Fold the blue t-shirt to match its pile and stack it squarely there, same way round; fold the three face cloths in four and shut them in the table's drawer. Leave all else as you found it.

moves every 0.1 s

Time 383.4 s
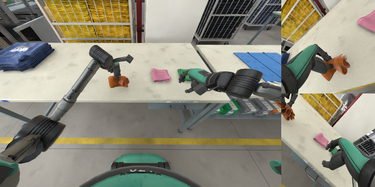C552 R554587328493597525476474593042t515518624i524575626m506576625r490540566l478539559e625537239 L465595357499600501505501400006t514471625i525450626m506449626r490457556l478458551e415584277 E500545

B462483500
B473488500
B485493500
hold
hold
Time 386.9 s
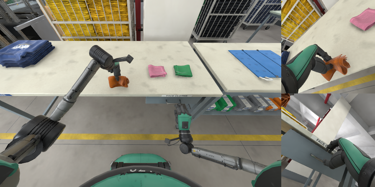C552 R557638323500535594500406535029t515525624i524569625m506569625r490540566l479539559e606582239 L465596357500600501505501400006t514471625i525450626m506449626r490457556l478458551e416584274 E500545

R500506502
hold
R501500500500500500500
hold
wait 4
R500500502
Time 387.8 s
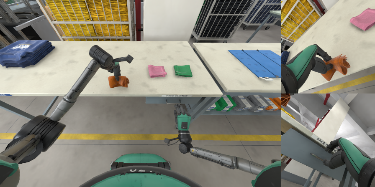C552 R557639323500534594500406534029t515525624i524569625m506569625r490540566l479539559e604584239 L465596357500600501505501400006t514471625i525450626m506449626r490457556l478458551e416584274 E500545

R500501504
R500501505
R500502505
R500502505
R500502505
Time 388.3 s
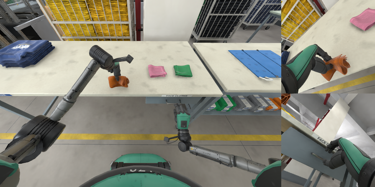C552 R557640326500534594500406534029t515525624i524569625m506569625r490540566l479539559e603585240 L465596357500600501505501400006t514471625i525450626m506449626r490457556l478458551e416584274 E500545

R501501506
R501501506
R500501506
R500502505
R500502505
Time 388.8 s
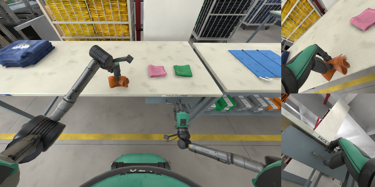C552 R558641329500534594500406534029t515525624i524569625m506569625r490540566l479539559e602586241 L465596357500600501505501400006t514471625i525450626m506449626r490457556l478458551e416584274 E500545

R500502505
R500502506
R501502506
R500502505
R500501505
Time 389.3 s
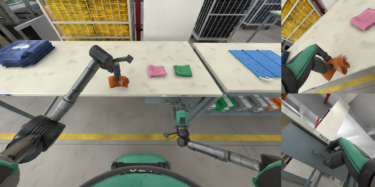C552 R558642331500534594500406534029t515525624i524569625m506569625r490540566l479539559e600587243 L465596357500600501505501400006t514471625i525450626m506449626r490457556l478458551e416584274 E500545

R500501505
R501501506
R500502506
R500502506
R500502505
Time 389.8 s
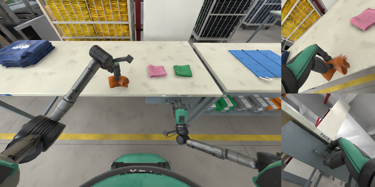C552 R558643334500534594500406534029t515525624i524569625m506569625r490540566l479539559e599587244 L465596357500600501505501400006t514471625i525450626m506449626r490457556l478458551e416584274 E500545

R500502505
R500502505
R500502505
R501501506
R501501506
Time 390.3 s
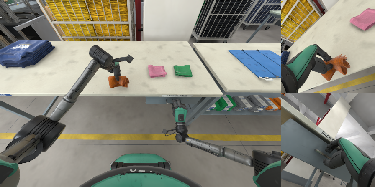C552 R558644337500534594500406534029t515525624i524569625m506569625r490540566l479539559e597588246 L465596357500600501505501400006t514471625i525450626m506449626r490457556l478458551e416584274 E500545

R501501505
R500502504
R500502504
hold
hold
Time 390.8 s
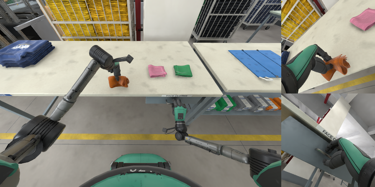C552 R558645339500534594500406534029t515525624i524569625m506569625r490540566l479539559e596589247 L465596357500600501505501400006t514471625i525450626m506449626r490457556l478458551e416584274 E500545

hold
Rt500503500i500497500m500496500
Rt500504500i500496500m500495500
Ri500496500m500495500
Rt500503500i500496500m500495500
Rt500503500i500496500m500495500
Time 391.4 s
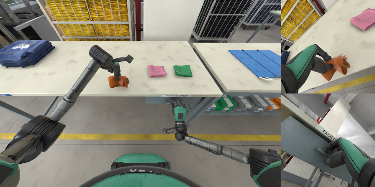C552 R558645339501534594500406534020t515529624i524564625m506564625r490540566l479539559e596589247 L465596357500600501505501400006t514471625i525450626m506449626r490457556l478458551e416584274 E500545

Rt500503500i500496500m500495500
Rt500503500i500495500m500495500
Rt500503500i500495500m500495500
Rt499503500i500495500m500495500
Rt499503500i500495500m500495500
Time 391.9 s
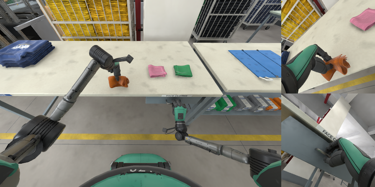C552 R558645339501534594500406534008t515533624i524557625m506556626r490540566l479539559e596589247 L465596357500600501505501400006t514471625i525450626m506449626r490457556l478458551e416584274 E500545

Rt500504500i500495500m500495500
Rt500504500i500495500m500496500
Rt500504501i500496500
Rt500503499i499498499m500498499r500500499
Rt502513495i498494497m499494496r500500498l500500498
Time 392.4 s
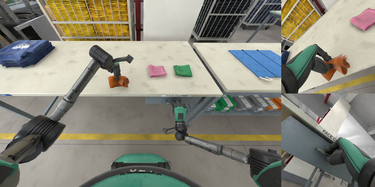C552 R558645339500534594500406534000t515536625i524551625m506550625r490540566l479539559e596589247 L465596357500600501505501400006t514471625i525450626m506449626r490457556l478458551e416584274 E500545

Rt503524489i497490495m499489493r500500497l500500497
Rt504529485i497488494m499488492r500500497
Rr500500497l501500497
Rt503527487i497489495m498490495r500500497
Rr500500497l501501498
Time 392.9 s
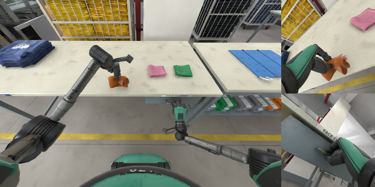C552 R558646339500534594500406534000t515540623i521548624m505545622r490540562l479539555e595589247 L465596357499600500505501400006t514471625i525450626m506449626r490457556l478458551e416584273 E500545

Ri498488494m499491495r500500497l500500498
Rt504528486i500487494l500500498
Rt504529486m499491494r500501497l500500498
Rl500501498
Ri494490496
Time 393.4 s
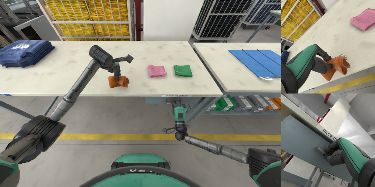C552 R558646340501534594500406534000t516540623i526546623m505543622r491540558l479540552e595589247 L465596357499600501505501400006t514471625i525450626m506449626r490457556l478458551e416584273 E500545

R499498496i494491496r499501499l500501499
R499498494i495489495l500501499
R500497491i499486493r499501499
R500497486r500501499
R500498482r500502499l500501500
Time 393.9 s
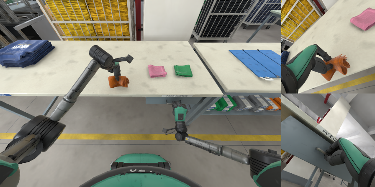C552 R558646338501534594500406534000t516540623i522548625m505543622r490542556l478541551e596589245 L465596357499600500505500400006t514471625i525450626m506449626r490457556l478458551e416583273 E500545

R499498478
R499497477
R499497478i497487494
R499498478
R499498478
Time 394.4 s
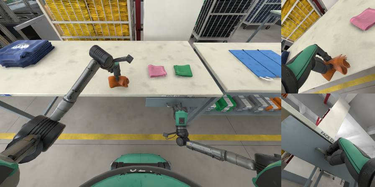C552 R558646331501534594500406534000t515540623i520549625m505544622r490543556l478542551e598588242 L465596357499600500505500400006t514471625i525450626m506449626r490457556l478458551e416583273 E500545

R500498477
R500498477
R500498478
R500498478
R500498478
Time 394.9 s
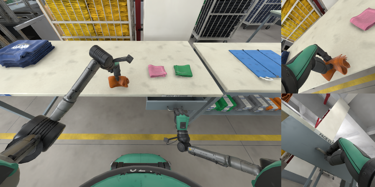C552 R558646324501534594500406534000t515540623i520549625m505544622r490543556l478542551e600588239 L465596357500600500505500400006t514471625i525450626m506449626r490457556l478458551e416584273 E500545

R500498477
R500498477
R500498477
R500498478
R500498478
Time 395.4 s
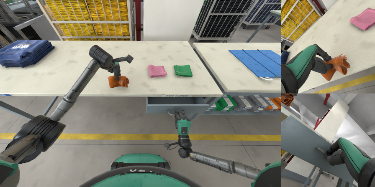C552 R558646317501534594500406534000t515540623i520549625m505544622r490543556l478542551e601587236 L465596357500600500505500400006t514471625i525450626m506449626r490457556l478458551e416584273 E500545

R500498478
R500498477
R500498477
R500498477
R501498477
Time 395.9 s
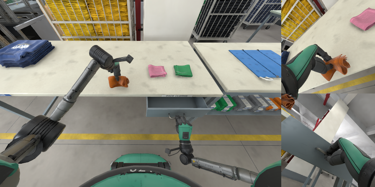C552 R558646310500534594500406534000t515540623i520549625m505544622r490543556l478542551e603586233 L465596357500600500505500400006t514471625i525450626m506449626r490457556l478458551e416584273 E500545

R501498477
R500498477
R500498477
R501498477
R501498478
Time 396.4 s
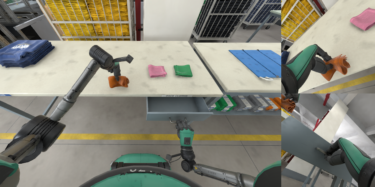C552 R558645303500534594500406534000t515540623i520549625m505544622r490543556l478542551e604586230 L465596357500600500505500400006t514471625i525450626m506449626r490457556l478458551e416584273 E500545

R501499479
R501498481
R501498483
R501498486
hold
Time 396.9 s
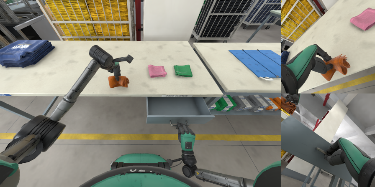C552 R558645299500534594500406534000t515540623i520549625m505544622r490543556l478542551e604585229 L465596357500600500505500400006t514471625i525450626m506449626r490457556l478458551e416584273 E500545

hold
hold
R501498490
R501498488
R501498487
R501499486
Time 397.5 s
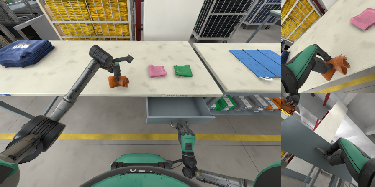C552 R558645298500534594500406534000t515540623i520549625m505544622r490543556l478542551e604585228 L465596357500600500505500400006t514471625i525450626m506449626r490457556l478458551e416584273 E500545

R501499485
R501498484
R501498484
R501499485
R501499485
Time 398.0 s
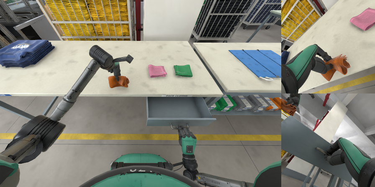C552 R558645294500534594501406534000t516540623i520549625m505544622r490543556l478542551e604585227 L465596357500600500505500400006t514471625i525450626m506449626r490457556l478458551e416584273 E500545

R501499485499500499500
R501499484
R501499484
R501499484
R501499485
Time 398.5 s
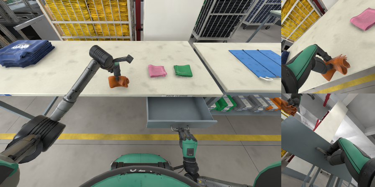C552 R558645291501534594500406534000t516541623i520549625m505544622r490543556l478542551e605585226 L465596357500600500505500400006t514471625i525450626m506449626r490457556l478458551e416584273 E500545

R501499485
R501499485
R501499484
R501499484
R501499485
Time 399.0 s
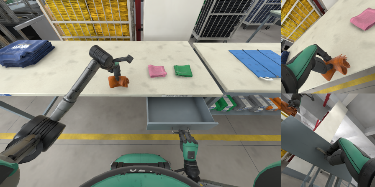C552 R558645288501534594500406534000t516541623i520549625m505544622r490543556l478542551e605585225 L465596357500600500505500400006t514471625i525450626m506449626r490457556l478458551e416584273 E500545

R501499485
R501499485
R501499484
R501499485
R501499485
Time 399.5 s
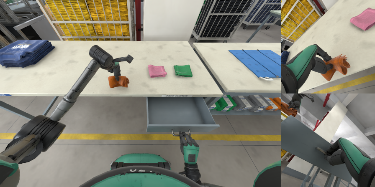C552 R558645285501534594500406534000t516541623i520550625m505544622r490543556l478542551e605584224 L465596357500600500505500400006t514471625i525450626m506449626r490457556l478458551e416584273 E500545

R501499485
R501499484
R501499484
R501499484
R501499485
